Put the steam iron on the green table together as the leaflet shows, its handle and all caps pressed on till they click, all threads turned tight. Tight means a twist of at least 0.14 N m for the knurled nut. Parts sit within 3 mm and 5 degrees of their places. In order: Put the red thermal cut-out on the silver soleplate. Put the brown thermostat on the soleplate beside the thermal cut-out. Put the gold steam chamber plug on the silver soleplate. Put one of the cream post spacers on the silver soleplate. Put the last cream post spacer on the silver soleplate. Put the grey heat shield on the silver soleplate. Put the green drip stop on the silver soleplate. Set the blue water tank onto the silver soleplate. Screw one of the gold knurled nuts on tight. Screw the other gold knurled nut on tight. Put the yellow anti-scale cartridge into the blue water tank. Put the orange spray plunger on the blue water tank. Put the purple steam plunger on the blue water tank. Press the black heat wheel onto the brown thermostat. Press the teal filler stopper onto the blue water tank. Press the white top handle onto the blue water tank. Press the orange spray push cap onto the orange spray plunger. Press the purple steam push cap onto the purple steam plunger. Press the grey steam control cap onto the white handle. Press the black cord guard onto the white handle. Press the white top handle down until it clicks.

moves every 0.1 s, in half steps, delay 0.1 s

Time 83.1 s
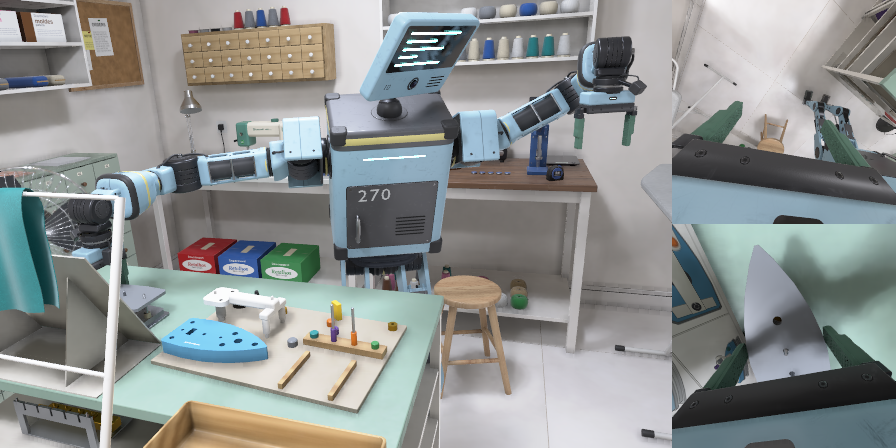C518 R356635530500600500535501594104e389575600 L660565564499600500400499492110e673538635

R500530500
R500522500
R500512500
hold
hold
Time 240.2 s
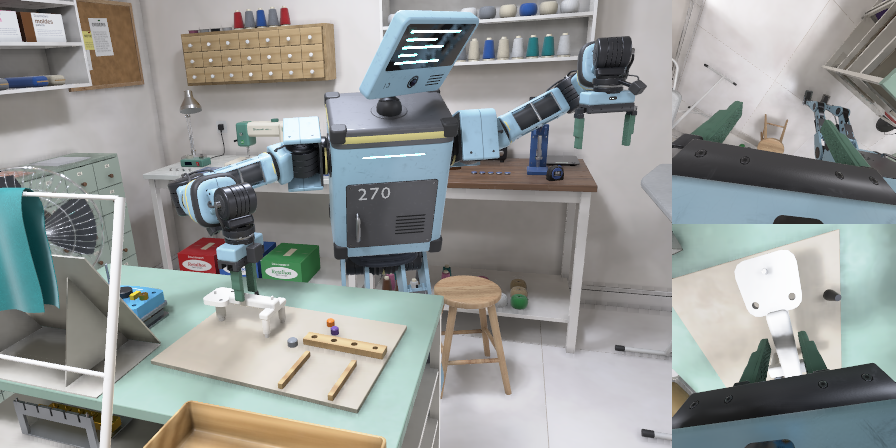C518 R444628509500600500540500592040e401584573 L660565564499600500400499492110e673537635

R500518500
R498510501
hold
hold
R502500499500500500461
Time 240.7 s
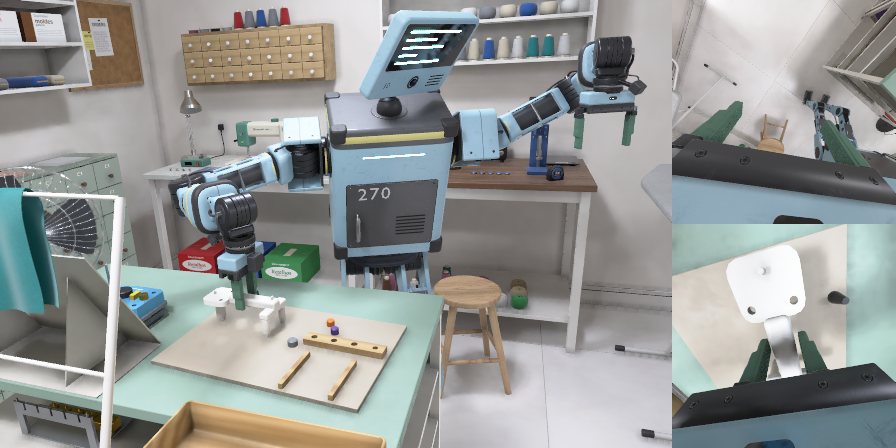C518 R444633509500600500540500592040e401584573 L660565564499600500400499492110e673537635

hold
hold
hold
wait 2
R500494500
R500484500
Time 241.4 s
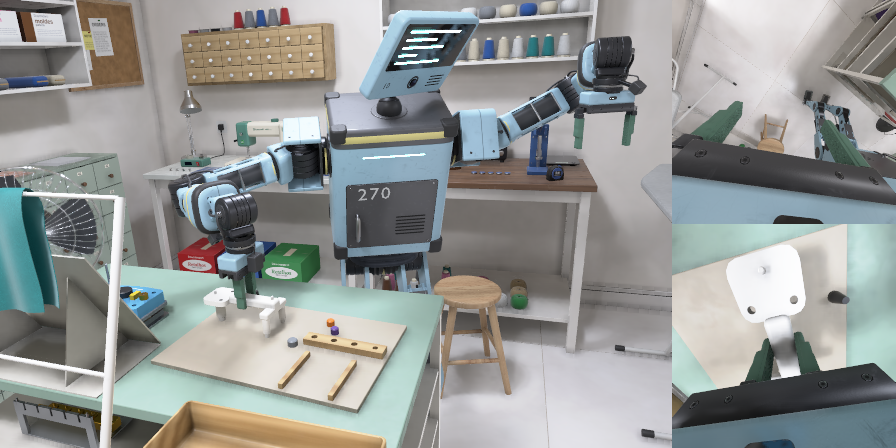C518 R444633509500600500540500592029e401584573 L660565564499600500400499492110e673537635

R498456501
R492430502
R481404502500498500500
R468392506
R445394510
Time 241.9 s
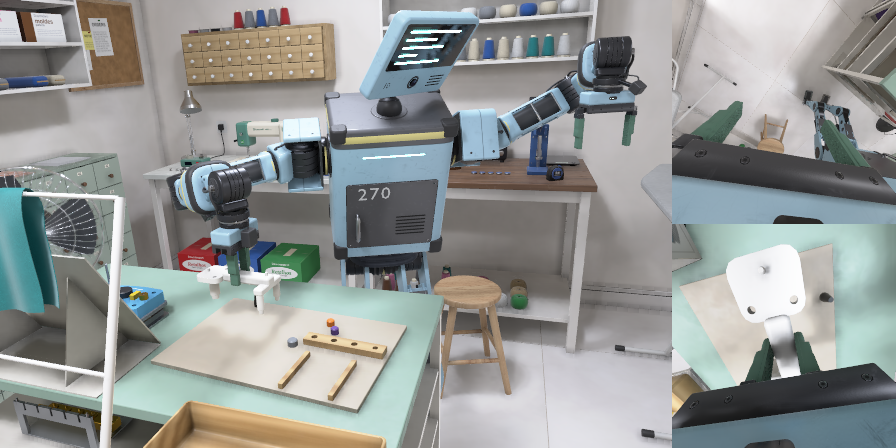C518 R441615510500600500539500592029e401580573 L660565564499600500400499492110e673537635

R425408515500498500500
R403432519
R389454523500498500500
R383476524
R379490524501498502500
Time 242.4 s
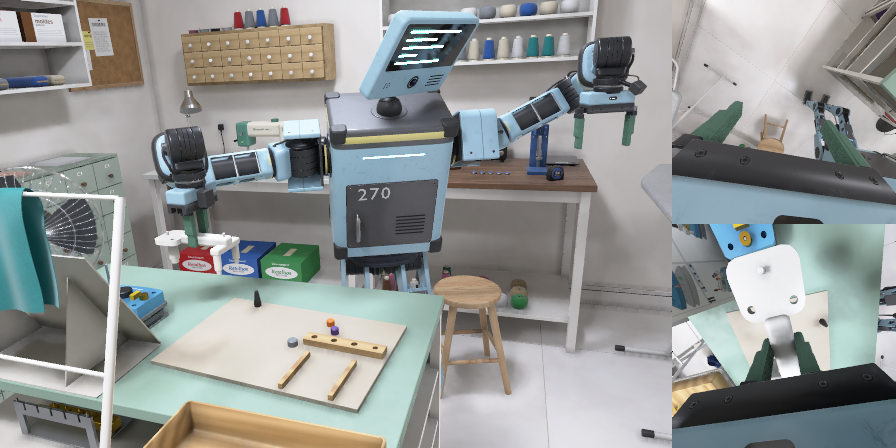C518 R418596515501600500537500593029e396573581 L660565564499600500400499492110e673538635

R379498524501498502500
R380500526
R380504526498498501500
R380508526
R380520523501498502500
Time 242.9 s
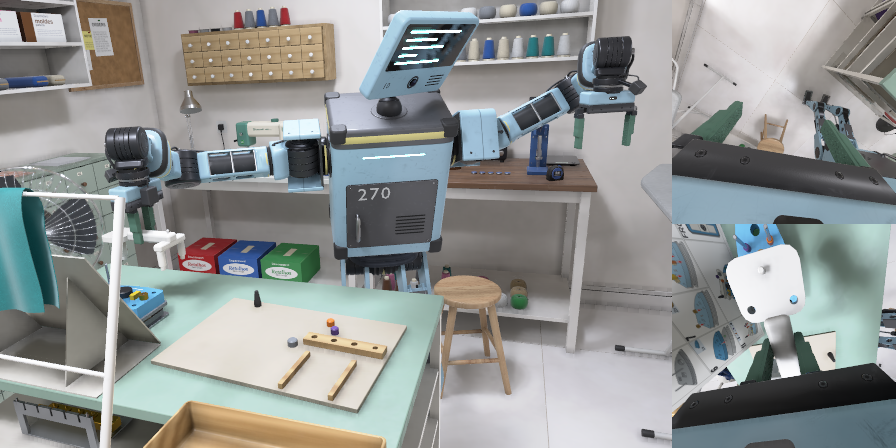C518 R382597523501600500536500593029e391570594 L660565564499600500400499492110e673538635

R392536520501498502500
R431558513
R472572506
R496560500
R500536500
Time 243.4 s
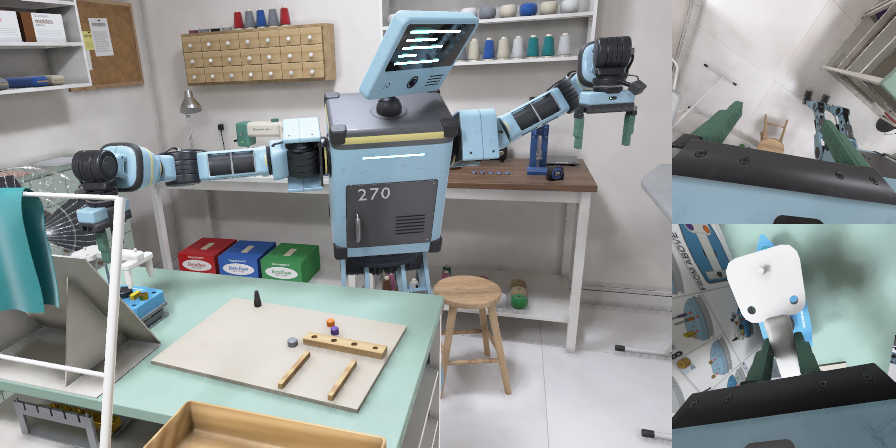C518 R366610526500600500535500594029e390571597 L660565564499600500400499492110e673538635

R502516499
hold
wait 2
R500502500
R500506500
R498510501
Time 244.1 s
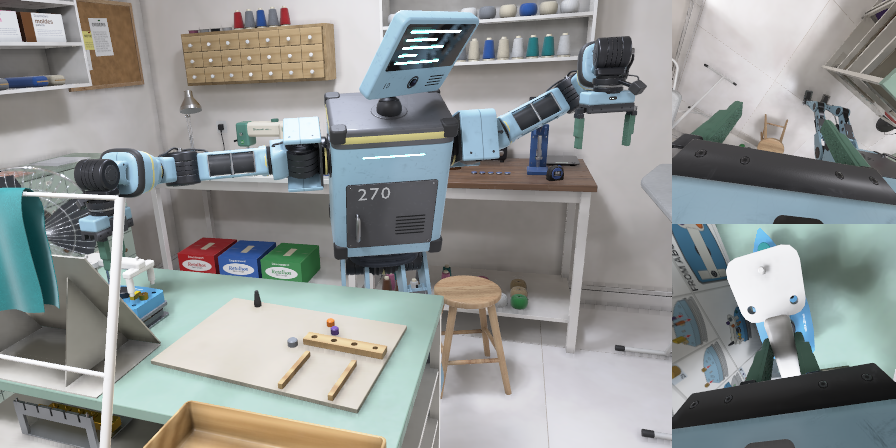C518 R366614526500600500535500594029e390571599 L660565564499600500400499492110e673537635

R498510501
R500510500
R500510500500498500500
R500510500
R500512500
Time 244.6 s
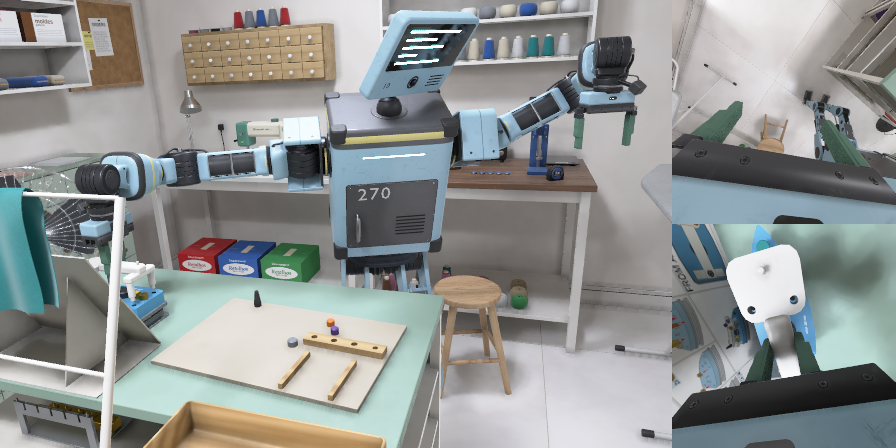C518 R366616526500600500534500594029e390572599 L660565564499600500400499492110e673537635

R500512500
R500510500
R500510500
R500510500
R500510500
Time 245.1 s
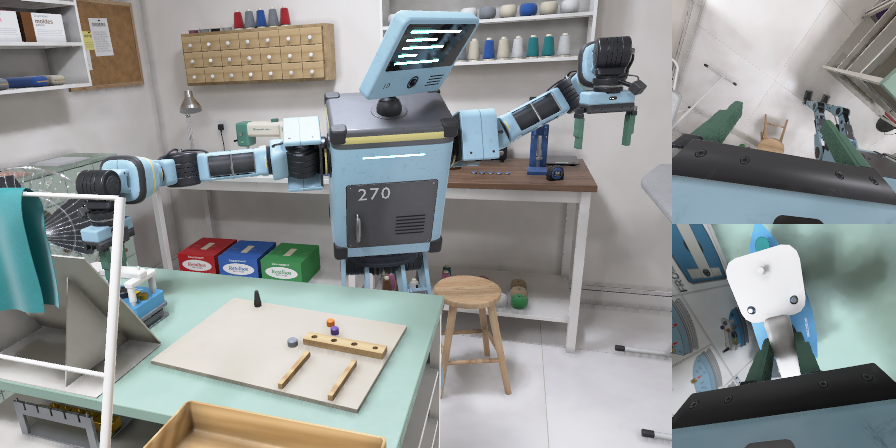C518 R366619526500600500534500594029e390572599 L660565564499600500400499492110e673537635

R500510500
R500510500
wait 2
R500508500
R500512500
R500516500
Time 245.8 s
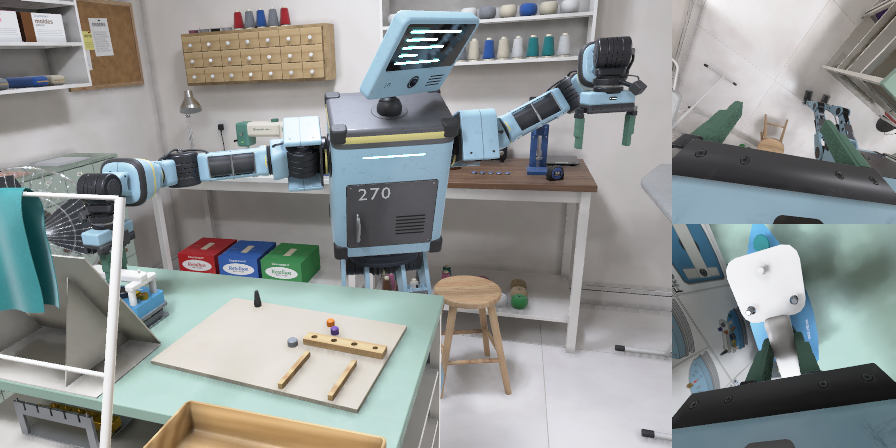C518 R366621526500600500534500594029e390572599 L660565564499600500400499492110e673537635

R500520500
R500524500
R500524500
hold
hold
R500516500
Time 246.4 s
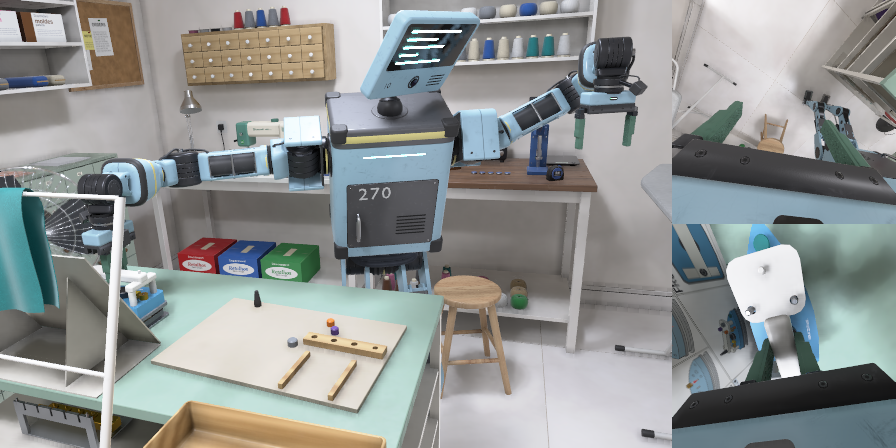C518 R366621526499600500534501594029e389572600 L660565565499600500400499492110e673537635

R500508500
R500502500
R500496500
hold
hold
hold
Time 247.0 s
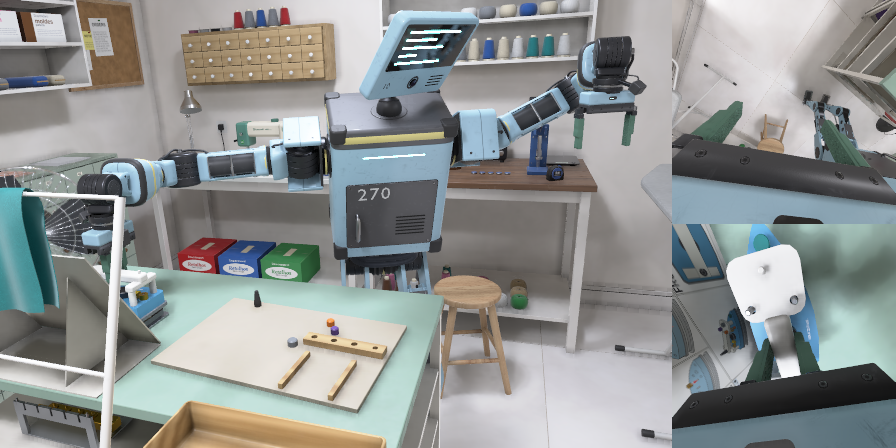C518 R366621526500600500534500594029e389572600 L660565564500600500400499492110e673538635

R500498500500500500500
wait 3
R500500500500500500510
R500500500500500500507
hold
R500490500
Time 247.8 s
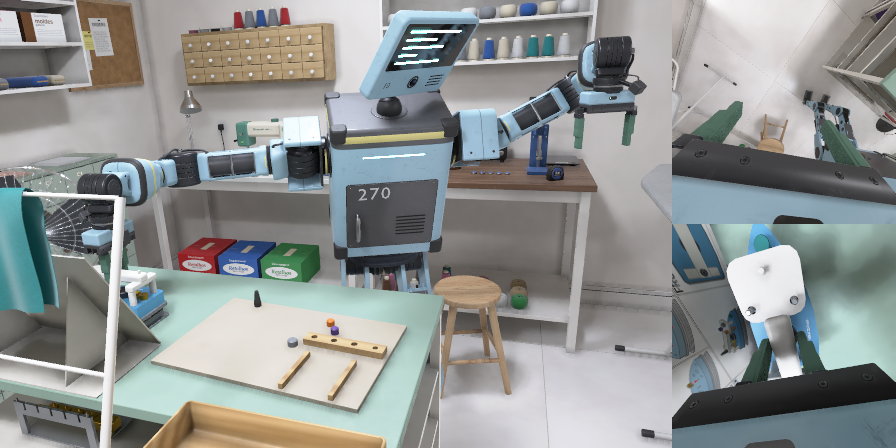C518 R366621526499600499534501594036e389572600 L660565564499600500400499492110e673537635

R500478500
R500462500
R504450500500498500500
R539448493500488500500
R582456486500476500500
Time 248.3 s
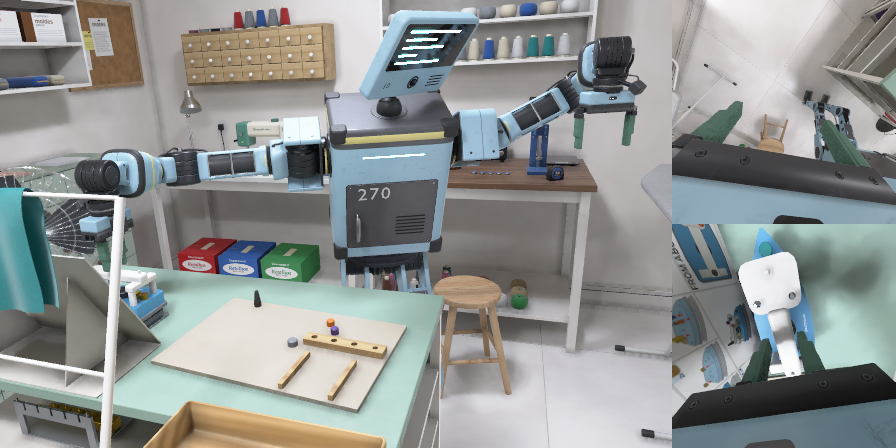C518 R367612526499600499533501595036e390571599 L660565564499600500400499492110e673537635

R611472483500468500500
R620486483502466499500
R624496481502466499500
R625500479502466499491
R624500481502466499500
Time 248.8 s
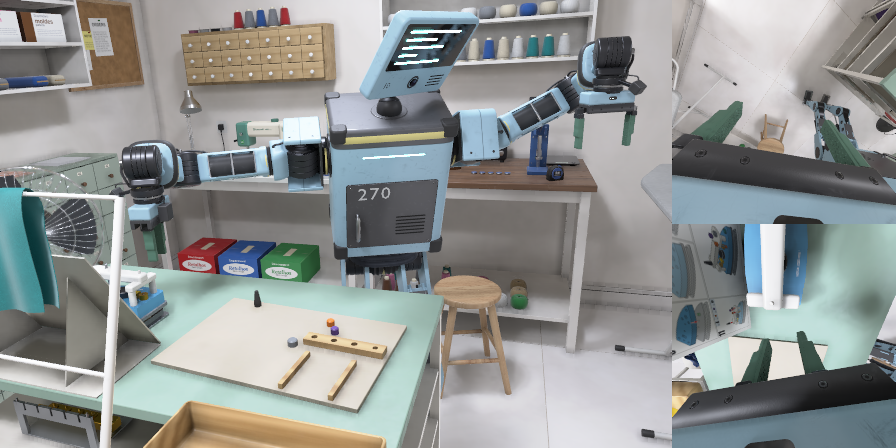C518 R400607520499600500500500600030e391573594 L660565564500600500400500492110e673537635

R626500481499466498500
R625500479499466498500e522514443
R625500479502466499500e530516433
R623500480502466499500e537512428
R624502481500466500500e538500431
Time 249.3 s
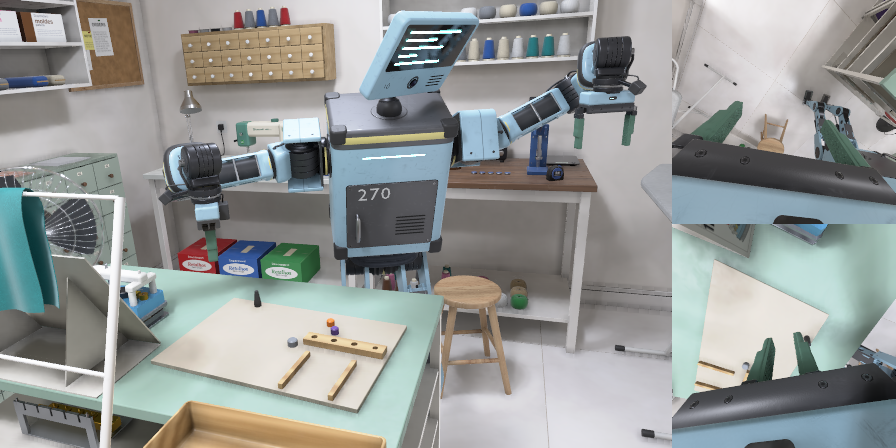C518 R434606515499600500469500595027e398577578 L660565564500600500400500492110e673537635

R626502481499466498500e543488431
R625500479499466498500e550478428
R623504480502466499500e554476431
R621512481502466499500e561482432
R617526480499466498500e565500436
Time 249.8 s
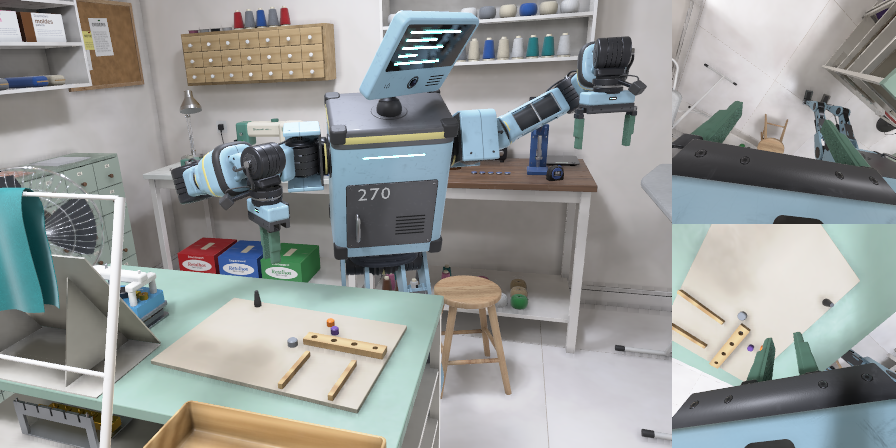C518 R467607509499600500440500580027e411572558 L660565564500600500400500492110e673537635

R610548481499466498500e566518443
R593574485500466500500
R572594488500466500500
R545600492499470498500
R522596496499474498500
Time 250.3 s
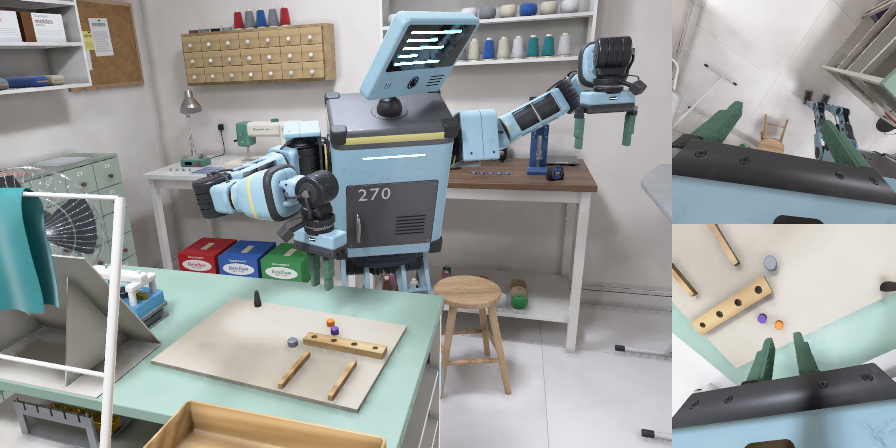C518 R489625505499600500420499560027e424579548 L660565564500600500400500492110e673538635

R508570498499482498500
R503544501500490500500
R500518500500496500500
R500508500
hold
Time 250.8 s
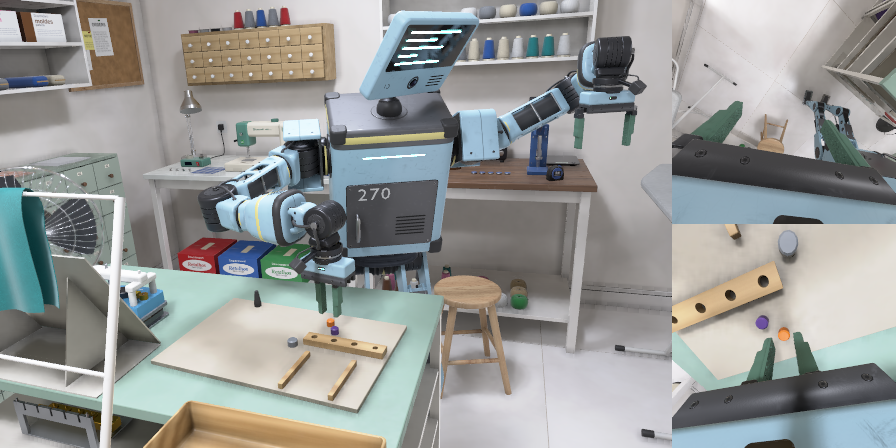C518 R491638505500600500414500550027e427586548 L660565564499600500400499492110e673538635

hold
R500514500
R500528500e499504503
R500530500
R499522498
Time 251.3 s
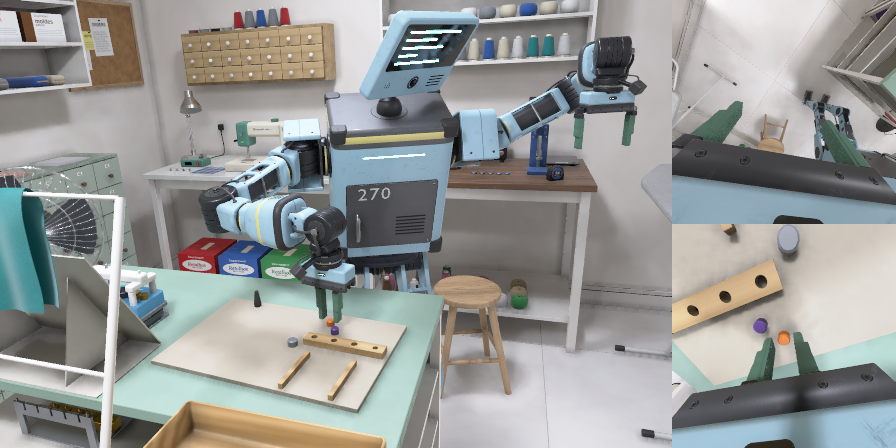C518 R491642505500600500414500550027e427587548 L660565564499600500400499492110e673538635

R498516501
hold
R500500500
R501498502500500500473
hold
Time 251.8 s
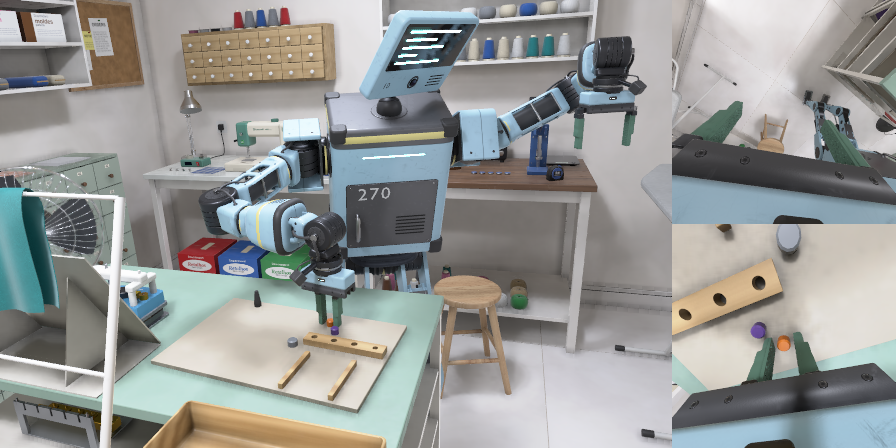C518 R491645505500600500414500550021e427588548 L660565564499600500400499492110e673537635

R500500500
hold
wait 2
R500494500
R500482500
R497454499500496500500
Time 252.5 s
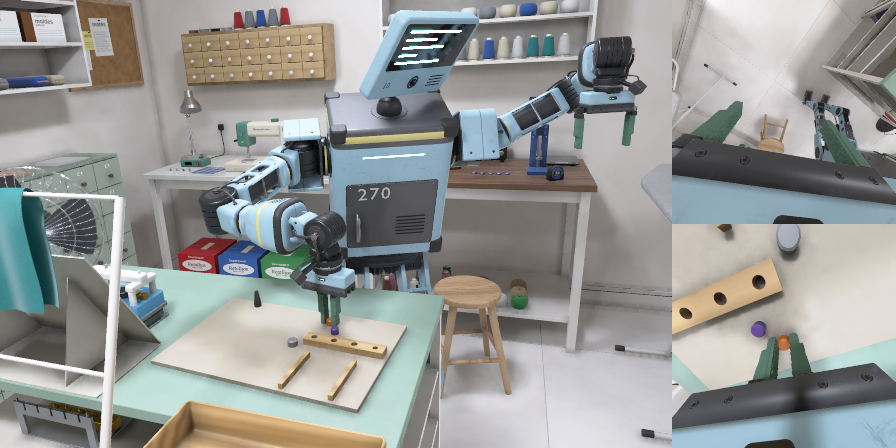C518 R491643505500600500414500550017e427588548 L660565564499600500400499492110e673537635

R492426502500490500500
R479400503500488500500
R464390508502486499500
R442392514502484499500e458448524
R418408519501484502500e446452536
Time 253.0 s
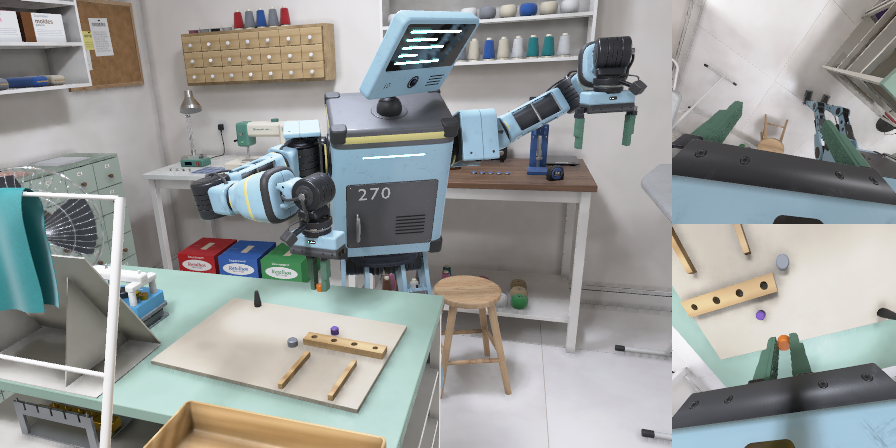C518 R483618507500600500408500540017e420577551 L660565564499600500400499492110e673537635

R397434522501484502500e434468553
R384460526503484501500e430484566
R376478527500484500500e430490577
R374492528500484500500e434496584
R373500527501484502500e441496585
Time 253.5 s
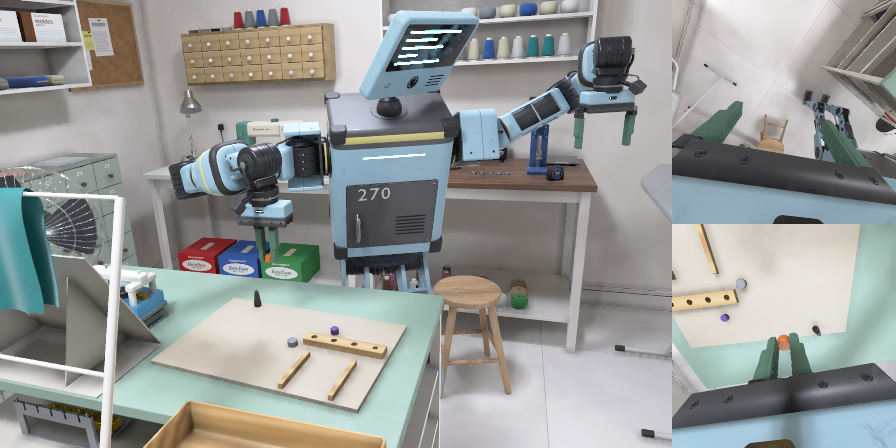C518 R455607513500600500404500527017e406572565 L660565564499600500400499492110e673538635

R373500527501484502500
R374500528501484502500
R374500528500484500500
R374502528500484500500
R371500527501484502500
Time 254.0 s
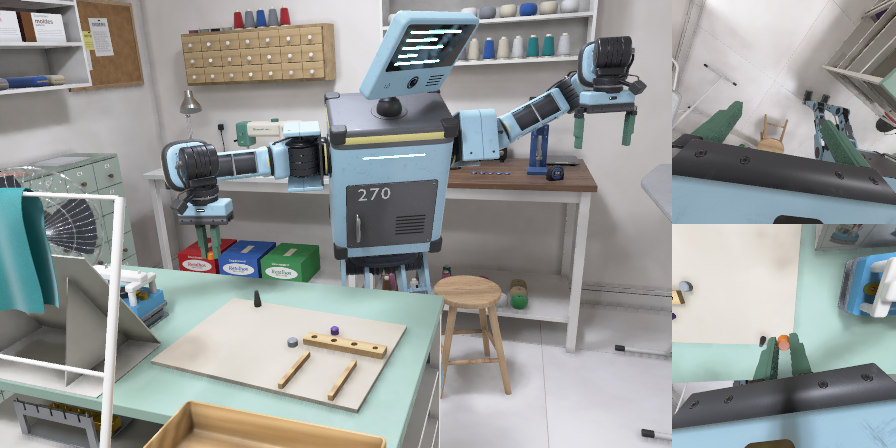C518 R421608521500600500401500512017e393571588 L660565564499600500400499492110e673538635

R373500527501484502500
R374500528500484500500
R374500528500484500500
R372500529501484502500
R375502526501484502500
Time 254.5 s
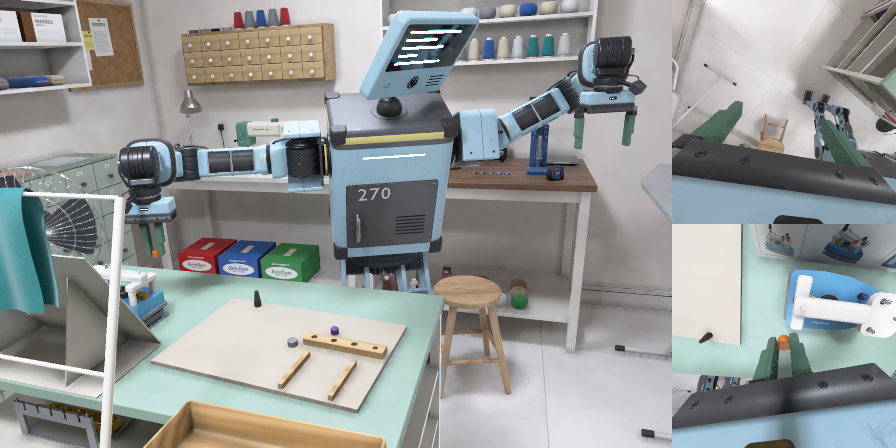C518 R384608530500600501400500496017e389569605 L660565564499600500400499492110e673538635

R375504526501484502500
R386508525499484503500
R404512521498488501500
R437516512500492500500
R472520502501496502500
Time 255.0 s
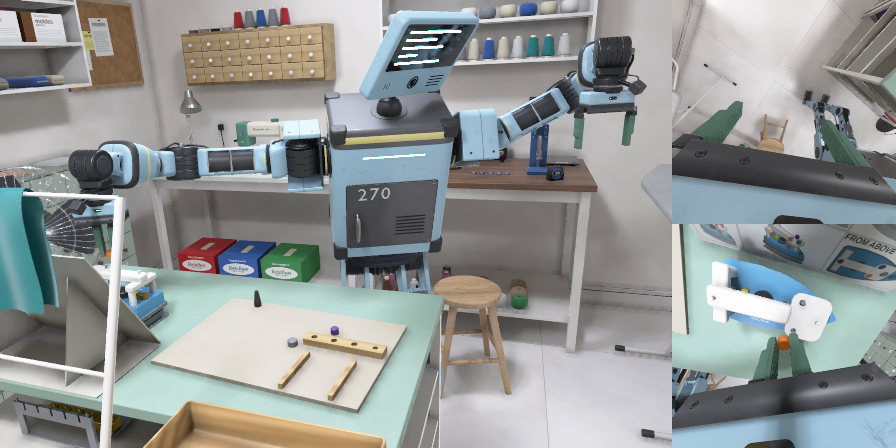C518 R356610536500600500401500484017e389569605 L660565564499600500400499492110e673538635

R493514499
hold
hold
hold
hold
hold
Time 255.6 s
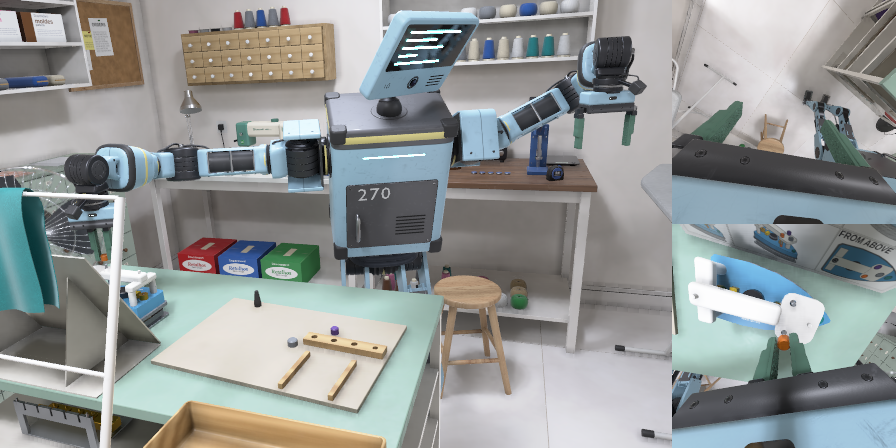C518 R356612536499600501401499484017e389569605 L660565564499600500400499492110e673538635

R501500497
R501500497
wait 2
R500502500498498501500
R500508500497498499500
R498510501497500499500
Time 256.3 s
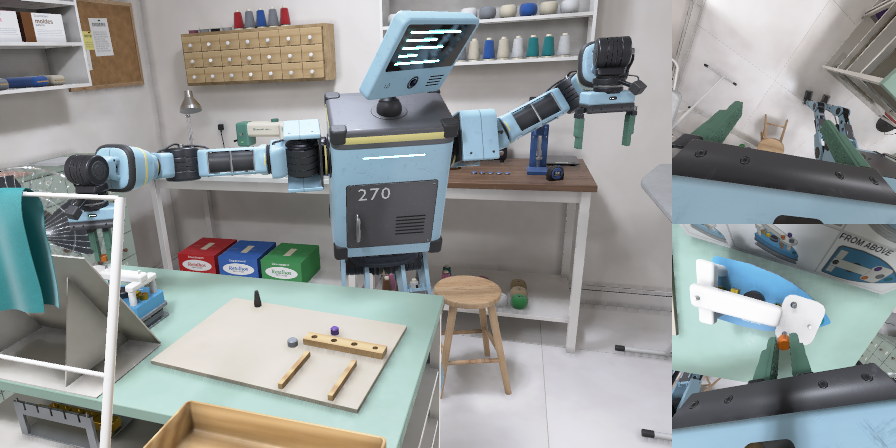C518 R356612536499600500401499483017e389569605 L660565564499600500400499492110e673538635

R497512499497500499500
R500512500
R500512500
R500512500
R500512500
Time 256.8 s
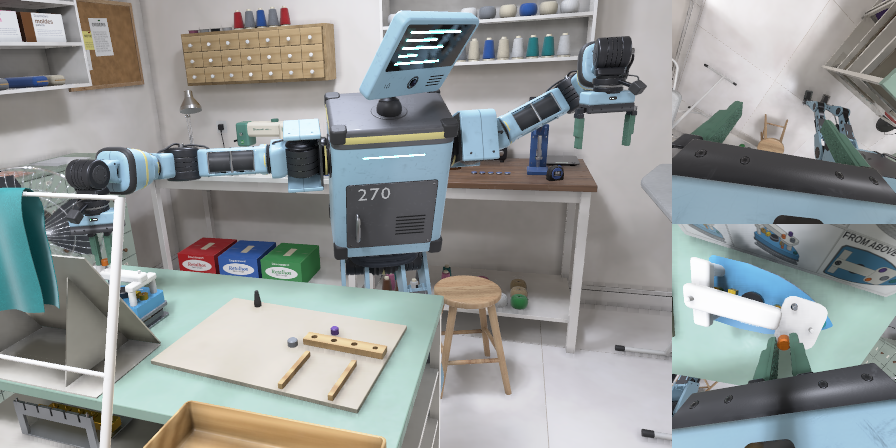C518 R355615536499600499401499483017e388569606 L660565564499600500400499492110e673538635

R500508500
hold
hold
R499510498
R499512498
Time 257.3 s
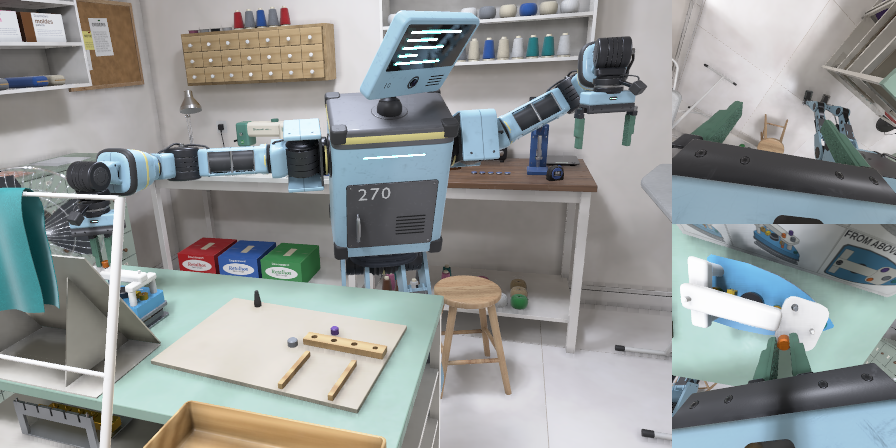C518 R356616536499600498401499483017e388569606 L660565564499600500400499492110e673538635

R500516500
R500518500
R497522499
R497524499
hold
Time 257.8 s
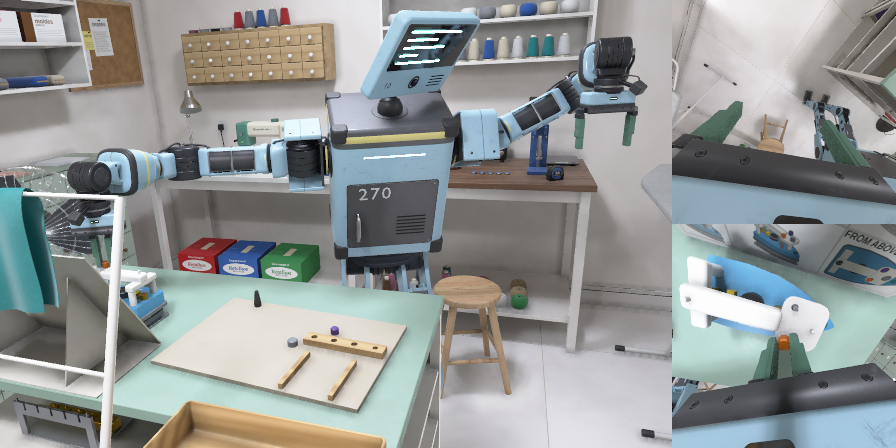C518 R356616536499600498401499483017e388569606 L660565565499600500400499492110e673538635

hold
R498516501
R498508501
R497504499
R498500501
R500500500
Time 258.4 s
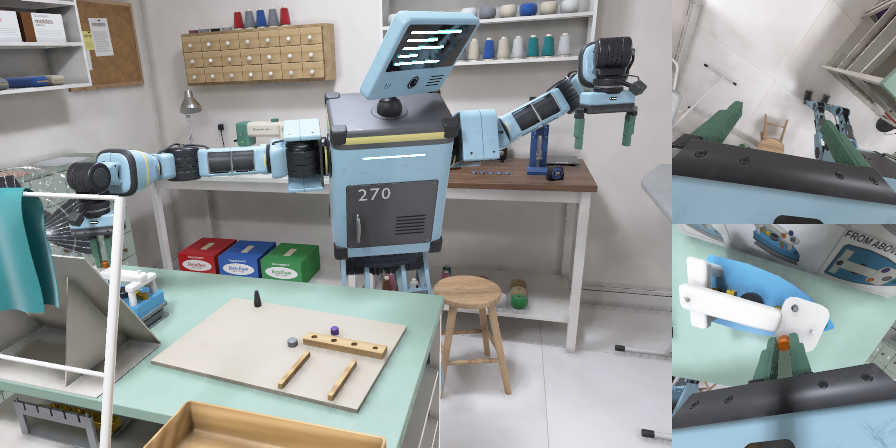C518 R355616536500600498401499483017e388569606 L660565564499600500400499492110e673538635

hold
R500500500
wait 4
R499500503
hold
hold
R498500501501500502500
hold
R500500500500500500510
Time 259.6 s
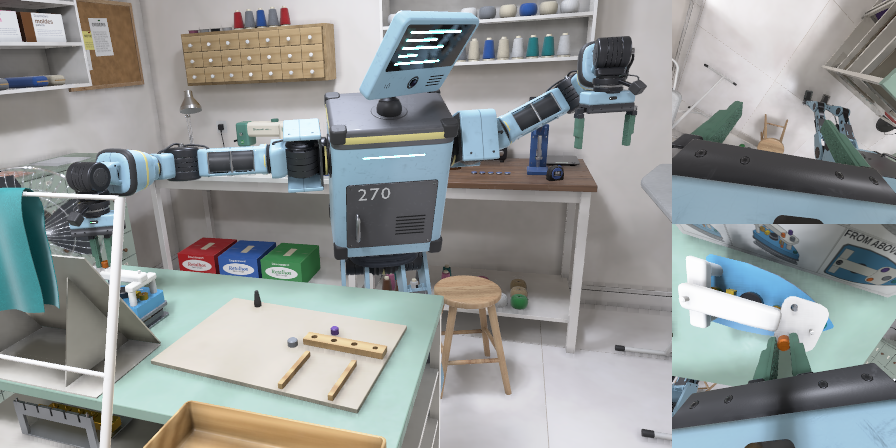C518 R355616536499600498401499483017e388569607 L660565564499600500400499492110e673538635

R500500500500500500507
hold
hold
R500490500
R503472501
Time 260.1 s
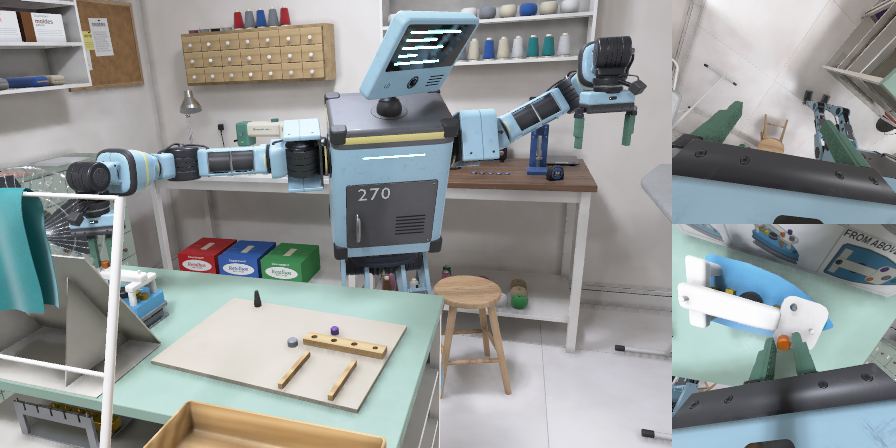C518 R355616536499600498401499483024e388569607 L660565564499600500400499492110e673538635

R524460495
R563460484
R595468473
R615480468
R621492465
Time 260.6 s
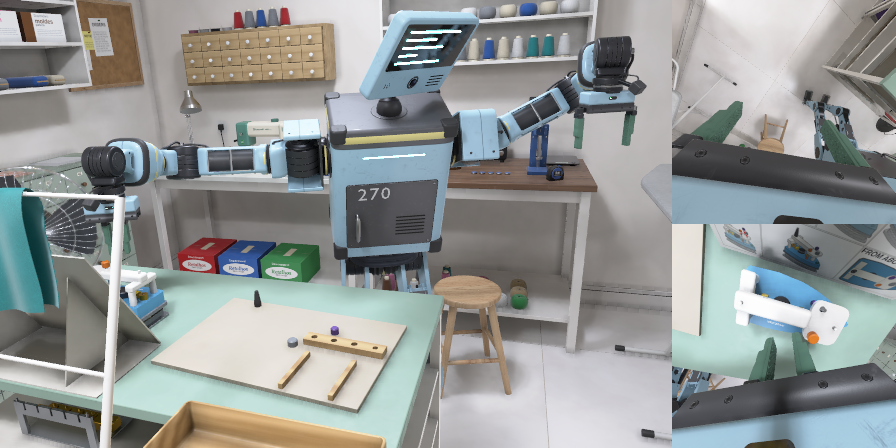C518 R370607532499600498401499483024e388569607 L660565564500600500400500492110e673538635

R625498465
R627500465501500497503
R625500465
R624502464
R625502465e519510433
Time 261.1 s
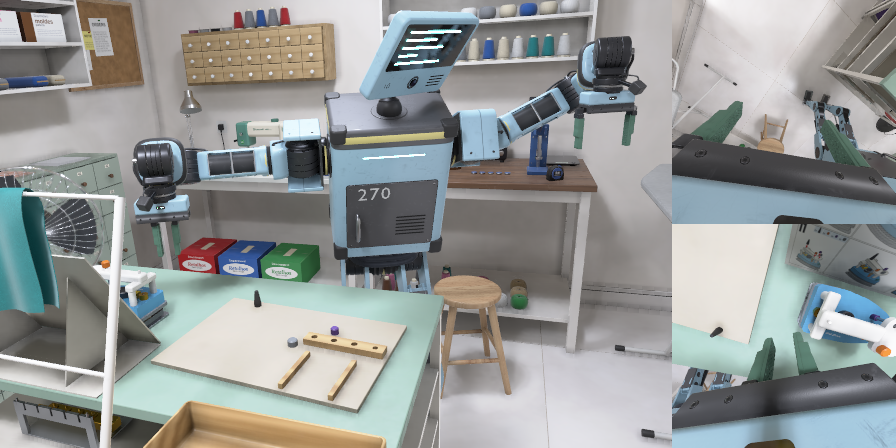C518 R407606521499600498401499483027e391571595 L660565564500600500400500492110e673537635

R625500465e523508432
R625498465
R623500464
R623500464
R624500464
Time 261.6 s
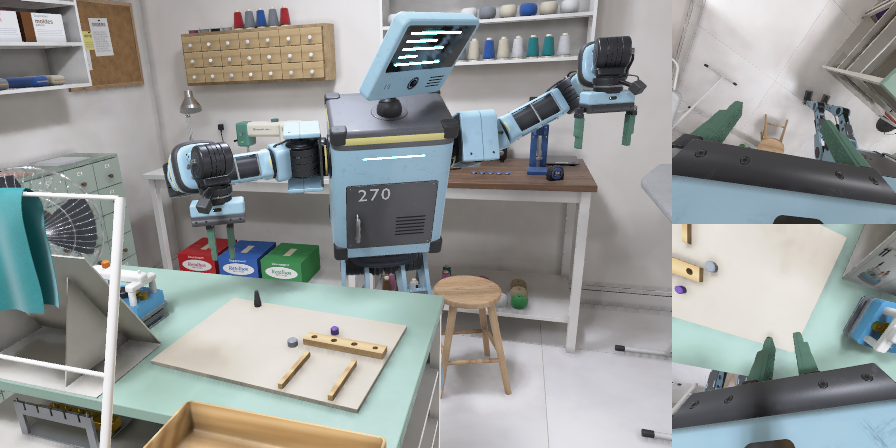C518 R437606512500600499401499483027e397574578 L660565564500600500400500492110e673538635

R625500465502500499500e559494419
R623502466e565484423
R623506466e570478427
R621522465e574488432
R614538466e576504440
